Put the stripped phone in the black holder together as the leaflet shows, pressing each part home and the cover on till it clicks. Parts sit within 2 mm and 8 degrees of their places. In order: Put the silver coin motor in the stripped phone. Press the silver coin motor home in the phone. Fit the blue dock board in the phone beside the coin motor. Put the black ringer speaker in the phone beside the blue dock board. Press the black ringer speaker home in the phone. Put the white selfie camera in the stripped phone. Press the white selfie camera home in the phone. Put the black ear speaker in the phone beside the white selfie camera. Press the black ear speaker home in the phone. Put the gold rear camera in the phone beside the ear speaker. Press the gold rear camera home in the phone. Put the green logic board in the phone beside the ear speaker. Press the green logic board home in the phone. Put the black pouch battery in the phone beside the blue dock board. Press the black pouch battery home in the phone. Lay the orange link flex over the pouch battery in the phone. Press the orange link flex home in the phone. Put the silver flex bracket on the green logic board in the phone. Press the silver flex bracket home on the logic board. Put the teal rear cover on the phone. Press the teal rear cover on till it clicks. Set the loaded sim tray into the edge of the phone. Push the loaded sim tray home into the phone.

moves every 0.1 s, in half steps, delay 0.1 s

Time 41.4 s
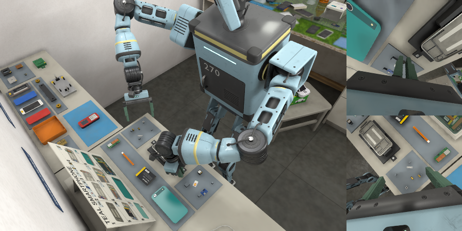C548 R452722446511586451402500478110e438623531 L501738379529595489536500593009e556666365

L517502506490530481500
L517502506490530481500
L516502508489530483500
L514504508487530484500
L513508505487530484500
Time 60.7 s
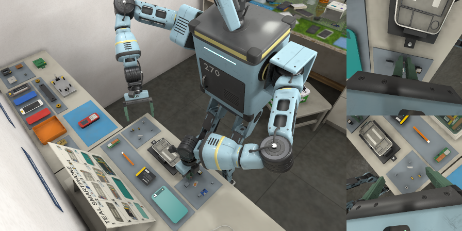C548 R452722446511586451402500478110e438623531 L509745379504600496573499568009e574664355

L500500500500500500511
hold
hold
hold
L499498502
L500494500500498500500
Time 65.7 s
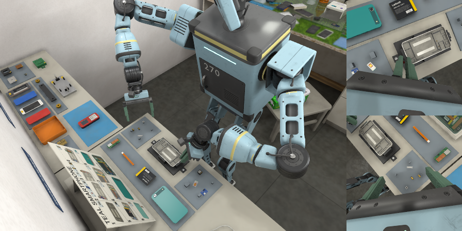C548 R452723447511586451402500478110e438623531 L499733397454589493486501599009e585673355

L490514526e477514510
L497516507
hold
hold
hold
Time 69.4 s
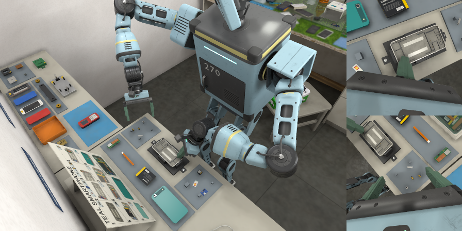C548 R452723447511586451402500478110e438623530 L497737400453588493486500599000e582677357

L502494501
L500490500
hold
hold
hold
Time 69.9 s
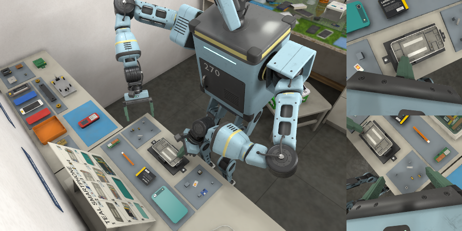C548 R452722447511586451402500478110e438623531 L498736400454589493486500599000e582676356

L506490489500502500522
L516480476500506500500
L523484462500516500500
L529496451500528500500e561466480
L533502446499534502500e567464482
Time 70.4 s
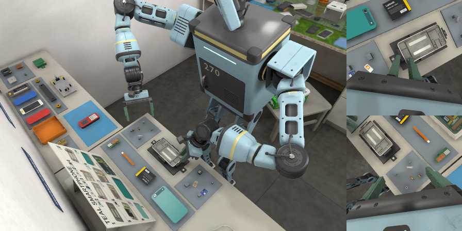C548 R452722447511586451402500478110e438623531 L502733393453589499498500600022e592671353

L533500446499536502500
L533500446500536500500
L533500446500534500500
L533502446499534502500
L534502444499536502500
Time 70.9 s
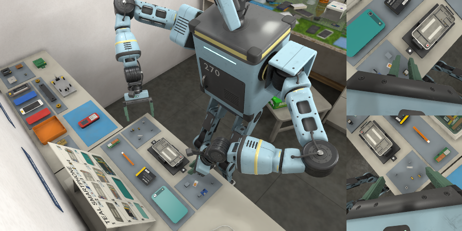C548 R452722446511586451402500478110e438623531 L511733378454588515531500595022e607663351

L534500444500536500500
L535500447500536500500
L535502447500536500500
L534506451500536500500
L525518462500536500500
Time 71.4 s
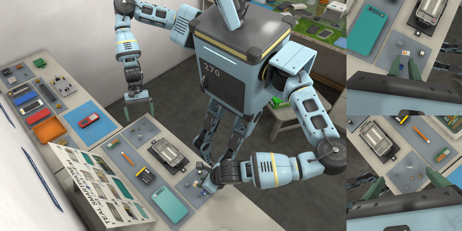C548 R452722447511586451402500478110e438623531 L521733364461587530560499580022e615662351

L515532478500532500500
L507532492500522500500
L503522499500510500500
hold
L500502500
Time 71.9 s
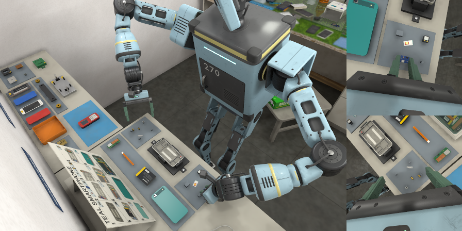C548 R452722446511586451402500478110e438623531 L523739361466587537573499568022e612665352

hold
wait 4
L500500500500502500478
hold
L500502500500500500500
hold
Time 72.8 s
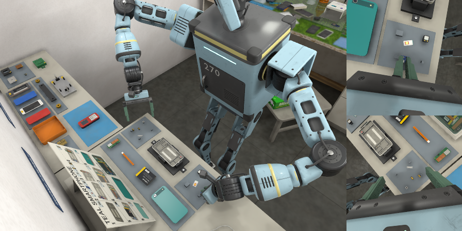C548 R452722446511586451402500478110e438623531 L523739361467587537573499568000e612665352

L498504506
L495512513
L494516515500502500500
L496516509
L499514504
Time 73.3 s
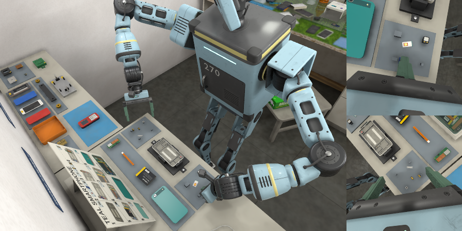C548 R452722447511586451402500478110e438623531 L522742363467587537574499567000e611666352

L500510500
L502506501
L505502504
L509502505
L509502505
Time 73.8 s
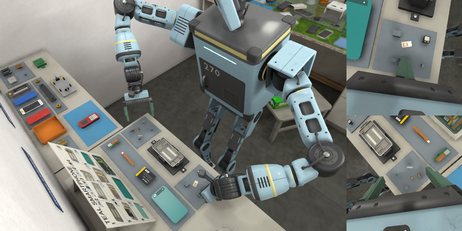C548 R452722447511586451402500478110e438623531 L523744364467587537574500567000e611667352

L507498505
L506492502e505488498
L500484500
L498484499
L500488500
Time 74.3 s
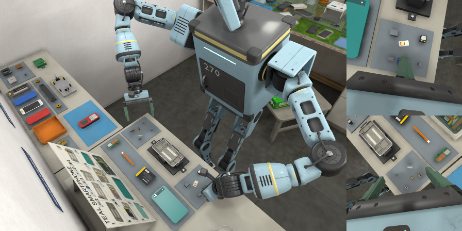C548 R452722446511586451402500478110e438623531 L524742365467587537574499567000e613665352

hold
hold
hold
L501488498500500500522
L500478494
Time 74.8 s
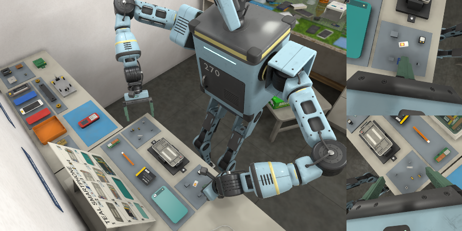C548 R452722446511586451402500478110e438623531 L524740364467587537574499567000e613664352

L502484488
L505500487
L504510491
L501512496
L500508500
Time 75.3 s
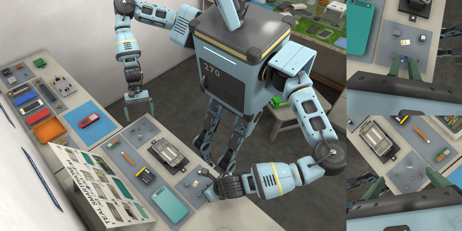C548 R452722446511586451402500478110e438623531 L525739362467587537574499567022e614664352

hold
hold
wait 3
L496510500500500500493
L493520502
L495520502
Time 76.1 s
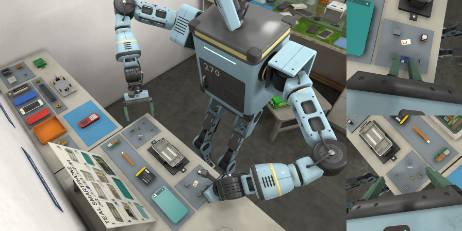C548 R452722447511586451402500478110e438623531 L524742362467587537574499567015e612665352

L498514499
hold
hold
hold
L500500500500500500492
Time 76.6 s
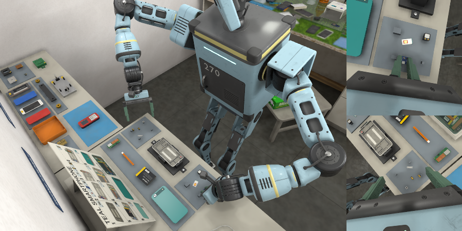C548 R452722446511586451402500478110e438623531 L524743362467587537574499568015e612666352

hold
hold
hold
L500492500
L500476500
L493460508
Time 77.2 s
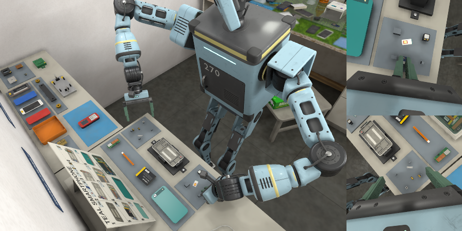C548 R452722446511586451402500478110e438623531 L524741362467587537574499567008e612665352

L478450524
L462456543
L447478561500498500500e455492496
L438496573e439500496
L437500577e434504500
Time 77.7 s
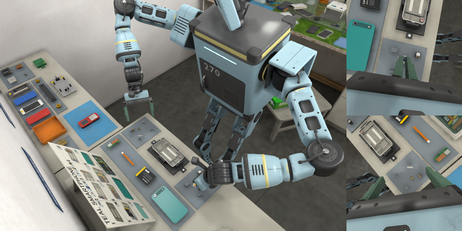C548 R452722446511586451402500478110e438623531 L512733375467587536573500568008e604663351

L439500575e430506503
L438496573
L444502569
L451500556
L467504537
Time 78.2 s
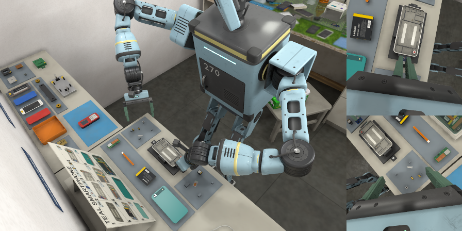C548 R452722447511586451402500478110e438623531 L497733394467587536573499568008e585665352

L487512518
L498512506
L500506500
hold
hold
hold
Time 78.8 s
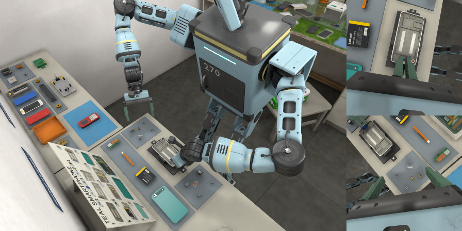C548 R452722446511586451402500478110e438623531 L495735396467587536573499568008e583666353

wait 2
L500506500
L499512502
L499512502
L499508502
hold
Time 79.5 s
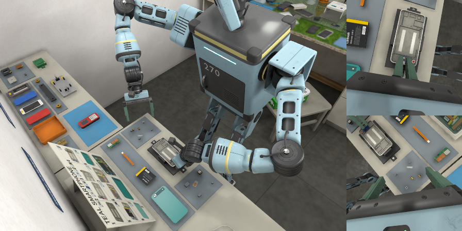C548 R452722446511586451402500478110e438623531 L495737396467587536573499568008e583667354

hold
hold
L500500500500500500504
hold
L500498500
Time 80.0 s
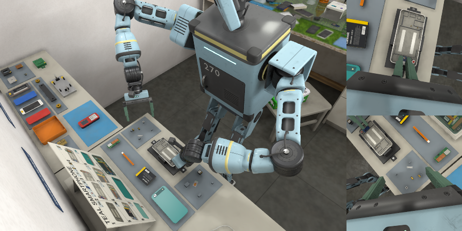C548 R452723447511586451402500478110e438623531 L495737396467587536573499568012e583667354

L500490500
L500488500
hold
hold
hold
L500500500500500500488
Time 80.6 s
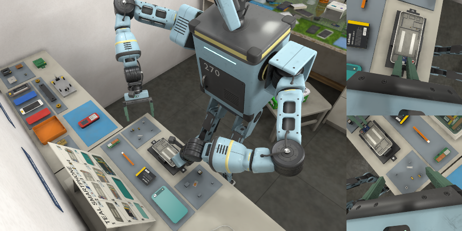C548 R452722446511586451402500478110e438623531 L495736396467587536573499568012e583666353

hold
hold
hold
L499502504
L498506512
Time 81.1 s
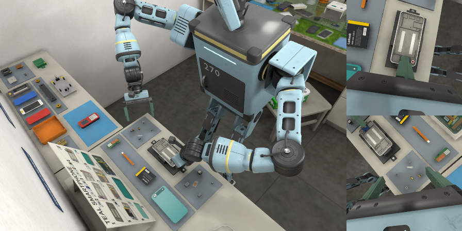C548 R452722446511586451402500478110e438623531 L495736397467587536573500568000e583666354

L497512514
L497514507
L497504501
L500490500
L500484500
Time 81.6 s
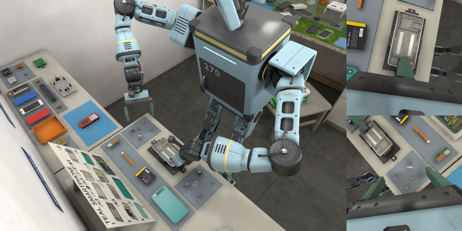C548 R452723447511586451402500478110e438623531 L494737398467587536573499568000e581667354

hold
hold
hold
L514492492500500500526e513488494
L532484482e534482489
L557486468e563486485
